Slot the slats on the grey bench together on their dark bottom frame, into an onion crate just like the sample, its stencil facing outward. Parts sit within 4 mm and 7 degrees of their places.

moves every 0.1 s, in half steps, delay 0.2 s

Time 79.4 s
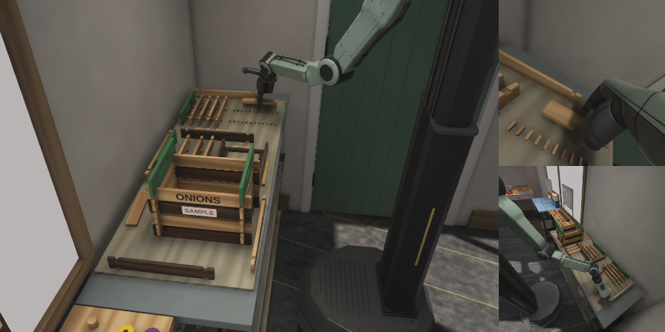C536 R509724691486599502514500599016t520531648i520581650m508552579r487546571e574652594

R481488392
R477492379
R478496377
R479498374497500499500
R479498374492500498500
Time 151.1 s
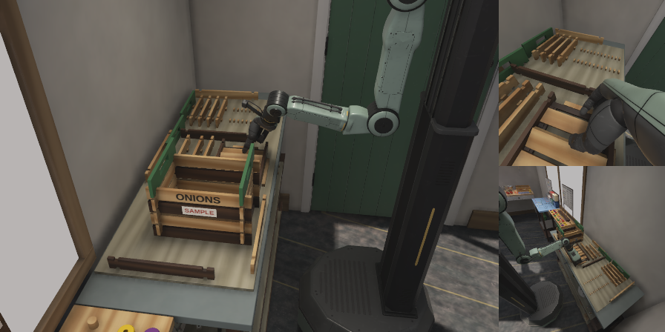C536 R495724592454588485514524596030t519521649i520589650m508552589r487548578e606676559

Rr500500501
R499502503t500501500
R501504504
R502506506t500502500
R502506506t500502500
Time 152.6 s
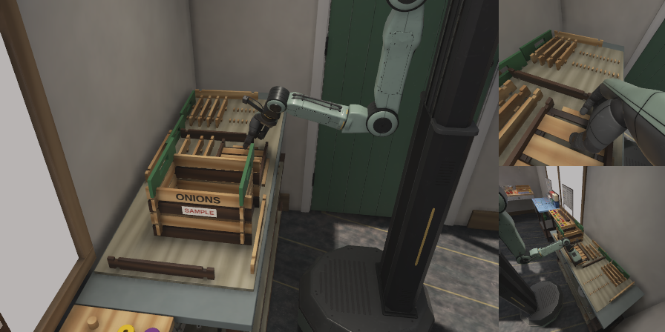C536 R496721596454588485514524596027t519524649i520588650m508553590r487548580e606676559

R500500500
hold
R500496500
R500478500
R500462500
R499472498
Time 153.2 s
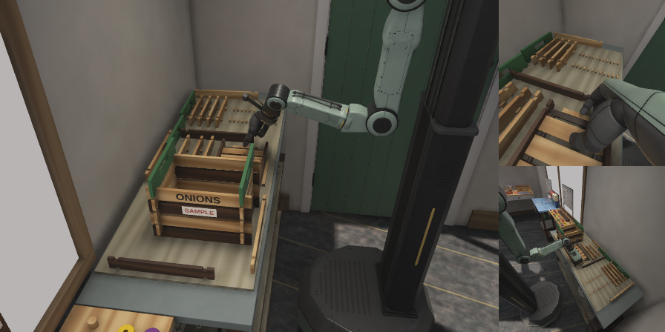C536 R496718596454588485514524596027t519524649i520588650m508553590r487548580e605676559

R499490498
hold
hold
R500480500502498499500t500502500i500497500
R502454499502496499500t500505500i500494500
R499430496504490499500t500508500i501491500
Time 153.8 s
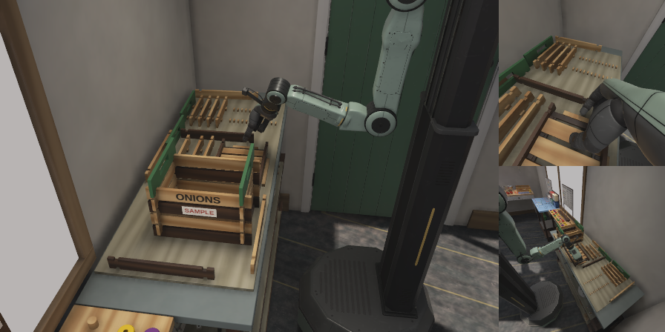C536 R496714596455588485514524596027t519524649i520588650m508553590r487548580e604676559

R499412491508484497500t500510500i501489500
R499396481514474495500t500510500i500494500
R498386470520466494500t500504500i500495500
R499392452520464494500i500498500
R498404438520464494500t500503499i501493499m500500499r500500499
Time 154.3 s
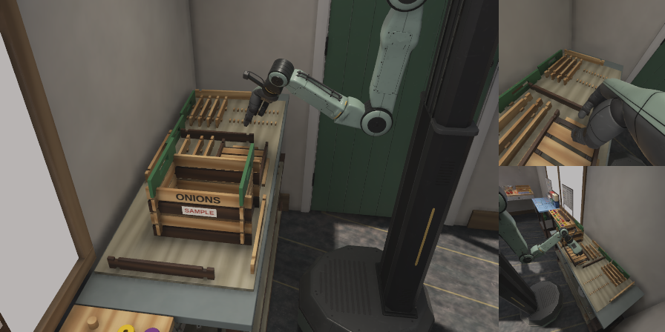C536 R496691593459590486499515599009t519537649i521577650m508553590r487548580e599676560

R500426422519464492500t500501500i500499500m501500500r499500500
R500448408517466493500t500501500r500500501
R500472395518466495500r500500501
R500490388518464495500
R503498384517464493500m499500500
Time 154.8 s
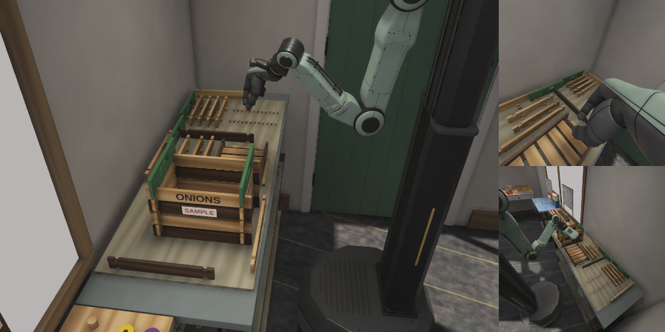C536 R497670573468594492467497594006t520538649i521573650m508553590r486548580e593675557

R503500381517464493500
R501502378519462492500
R500502374519460492500
R502502372519460492500
R503500371520460494500
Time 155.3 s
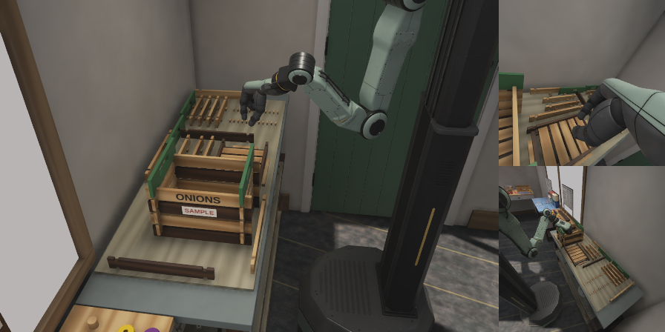C536 R498669541476597501437483576006t520538649i521574650m508553590r487548580e592675551

R503500371520460494500
R505502373519462492500
R505502373517462493500
R502502372517462493500
R502502372514468495500
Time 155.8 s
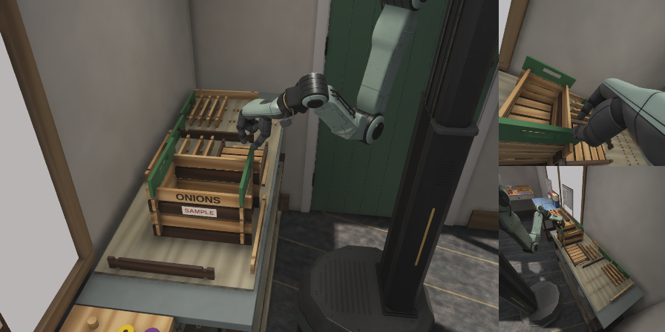C536 R499669506480597513414476544006t520538649i521574650m508553590r487548580e586672538

R505502373509478496500
R505510377503488498500
R505520387
R503542403
R502566416
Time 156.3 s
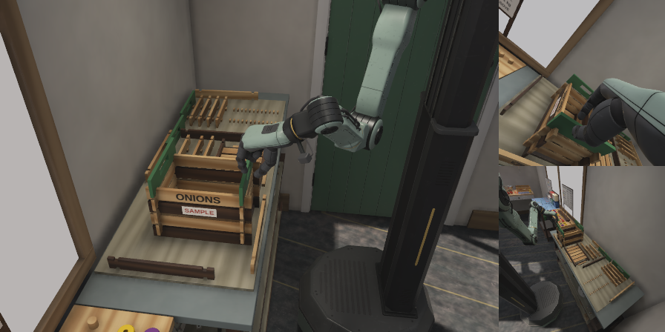C536 R501671473480596519406476523006t520538649i521574650m508553590r487548580e581665520

R502590433
R500606447
R501616463
R502616474
R503606486
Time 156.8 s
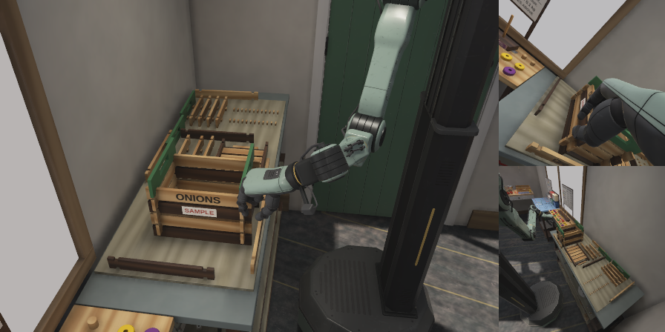C536 R501693453480596519406476523006t520538649i521574650m508553590r487548580e582663514

R500590493
R501568497
R500548500
R500528500
hold
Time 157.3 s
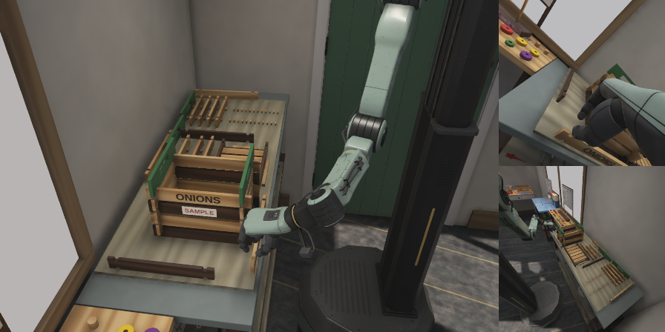C536 R501717450480596518406476523006t520538649i521574650m508553590r487548580e582662514

hold
hold
R501510502
R501522502
R500526500
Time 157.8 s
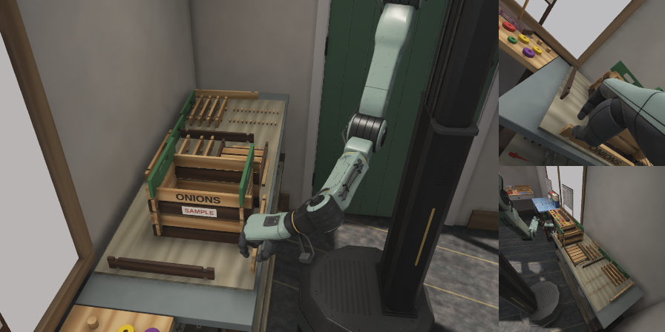C536 R501720451480596518406476523006t520538649i521574650m508553590r487548580e582662514

R499524498
R500520500
R501516502
hold
R500502500
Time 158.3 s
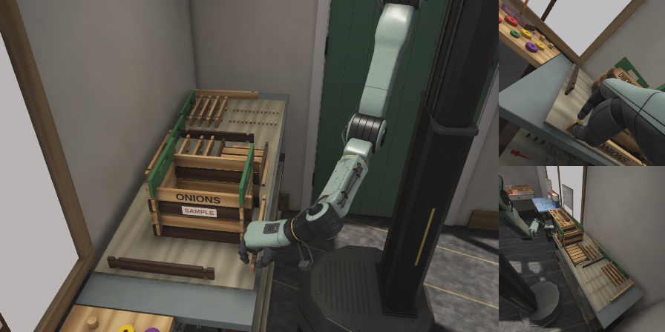C536 R501726451480596518406476523006t520538649i521574650m508553590r487548580e581662513

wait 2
Rt500502500i500497500
Rt500505500i501494500
Ri501494500
Rt500505500i501494500
Rt500501499i500497499
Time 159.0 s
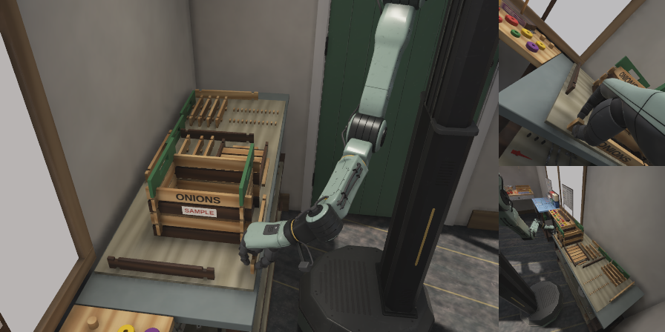C536 R501726450480596518406476523001t520541649i521570651m508553590r487548580e581662513

Rt500507498i501492497m500500498r500500498
Rt501513496i502487495m500500496r500500496
Rt502517494i503484494
Rm501500496r500500496
Rt502516495i503484494m501500496r500500497
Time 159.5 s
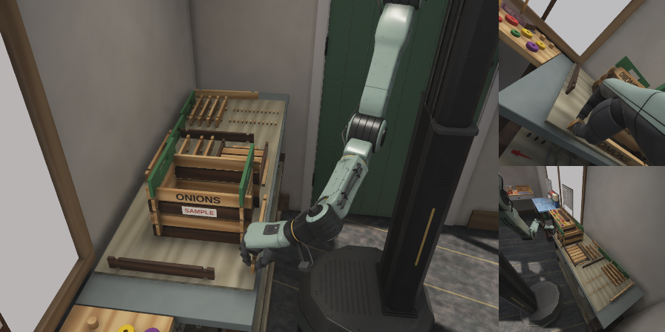C536 R501726451480596518406476523000t520543649i522567650m508553587r487548577e581662513

Rm500500496r500500497
Rm500500496r500501497
hold
Rm500500497r500497499
Rr500497499
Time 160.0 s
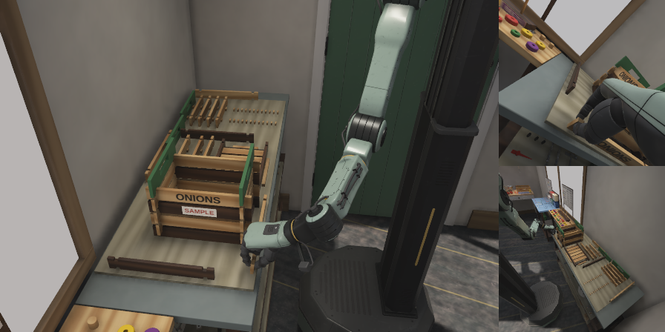C536 R501726451480596518406476523000t520544648i523567650m508553581r487549572e581662513

Rr500497499
hold
hold
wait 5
R503498508
R504498517
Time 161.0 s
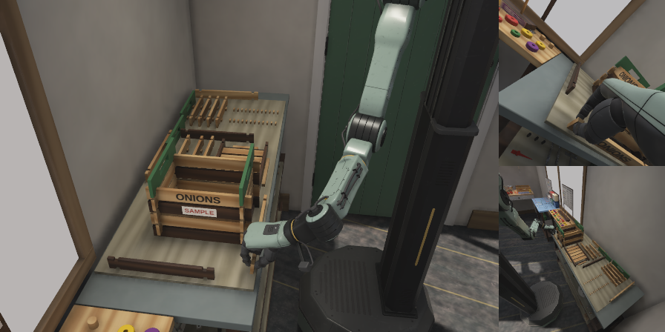C536 R501726451480596518406476523000t520544648i523567650m508553578r487545571e581662513

R504498527
R503498537
R504500541
R505500538
R505502528
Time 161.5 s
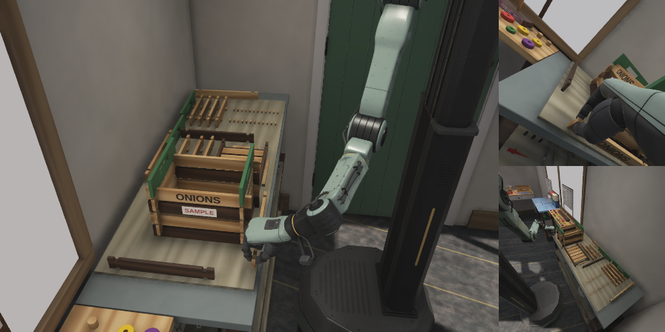C536 R502726457480596518406476523000t520543648i523567650m508553578r487545571e584666521

R504502519
hold
R499500503
hold
hold
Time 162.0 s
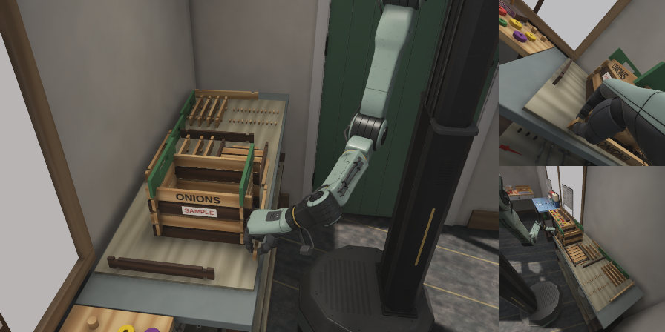C536 R503726463480596518406476523000t520543648i523567650m508553578r487545571e586668525

R500500500t501512497i502488496
R500502500t500504499i500496499
R500500500t500499500i499500500
Ri500500499
R500498500t500499500i500501500
Ri500501500
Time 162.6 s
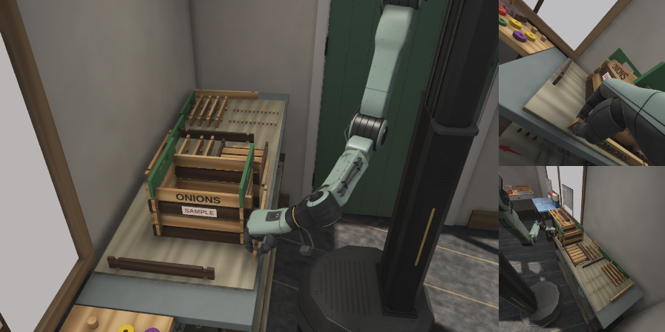C536 R503726463480596518406476523000t520542649i522568650m508553578r487545571e586668525

Rt500497500i500503500
Rt500496499i499506499m500500502r500501503
Rt500496500i499505500m500498505r500501505
Rt500499500m500497505r500501505
R500496500m500500509r500502506
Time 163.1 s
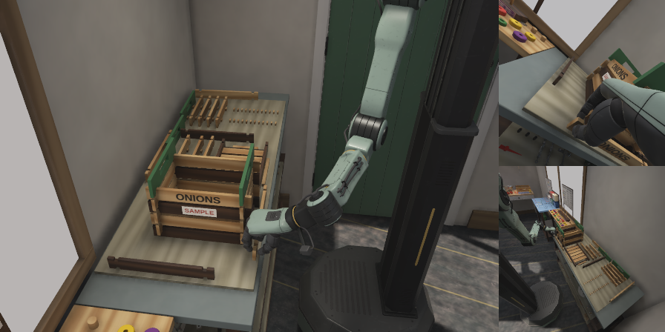C536 R503726463480596518406476523006t519538648i522574650m508552581r487546574e586668525

R501480502t500501500i500499500m500502505
R500466500502498499500m500502504
R498468489502490499500m500501502
R492478478503482501500
R490488468501472502500
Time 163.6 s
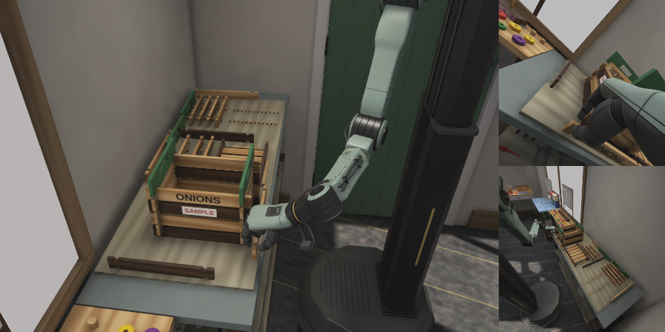C536 R503720462479596518405476520006t519538649i521574650m508553589r487548579e586668525

R486492459501464502500
R479488452499460506500
R470476446497458509500
R458458446489464512500
R445440448479472515500
